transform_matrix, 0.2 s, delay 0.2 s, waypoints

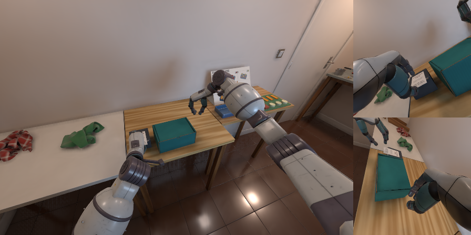R 805 -224 170, -2 -1 -100, 38 93 -2, 13, tips 22 38 153, 30 71 155, 6 70 155. L 621 126 126, 57 10 -81, -80 -16 -58, 39, tips 21 -28 153, 30 -88 155, 6 -88 155. Base. Head -7 39. Camera 139 -10 681, 77 -9 -63, -12 -99 0
right matrix: -0.927 0.376 -0.021 0.805 0.376 0.927 -0.010 -0.224 0.016 -0.017 -1.000 0.170; gripper: 0.013; thumb: 0.022 0.038 0.153; index: 0.030 0.071 0.155; middle: 0.006 0.070 0.155
left matrix: 0.191 -0.799 0.571 0.621 -0.982 -0.161 0.103 0.126 0.009 -0.580 -0.815 0.126; gripper: 0.039; thumb: 0.021 -0.028 0.153; index: 0.030 -0.088 0.155; middle: 0.006 -0.088 0.155
base: 0.000 0.000 0.000
head: -0.122 0.681

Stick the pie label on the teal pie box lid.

right matrix: -0.924 0.382 -0.022 0.805 0.382 0.924 -0.004 -0.223 0.019 -0.013 -1.000 0.169; gripper: 0.000; thumb: 0.022 0.045 0.153; index: 0.030 0.065 0.155; middle: 0.006 0.064 0.155
left matrix: 0.191 -0.799 0.571 0.621 -0.982 -0.161 0.103 0.126 0.009 -0.580 -0.815 0.125; thumb: 0.022 -0.028 0.153
base: 0.001 0.000 0.000
head: -0.126 0.681
